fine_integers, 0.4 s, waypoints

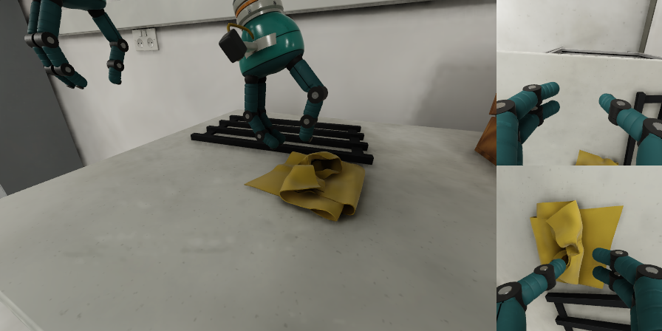R 474 107 70, -5 -34 -94, 15 93 -35, 29, tips 0 -24 145, 12 23 147, -12 23 147. L 404 405 145, 1 0 -100, 100 1 1, 44, tips 0 31 146, 12 -30 147, -12 -30 146. Base. Head 25 26. Camera 187 39 159, 81 38 -44, 42 -91 0
47352,10684,7035,-2398,-30620,5464,2937,0,-2380,14548,1152,2269,14689,-1151,2265,14684,40418,40452,14518,22126,22249,136,4381,0,3107,14558,1151,-2992,14680,-1151,-2976,14650,0,0,0,4359,4539

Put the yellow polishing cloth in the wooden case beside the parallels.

47300,9607,10488,-4961,-30726,2006,4278,0,-3178,14550,1151,3059,14693,-1151,3056,14688,40444,40404,14587,22127,22243,156,4355,0,3121,14556,1152,-2957,14675,-1151,-2991,14645,1,6,0,4355,4522
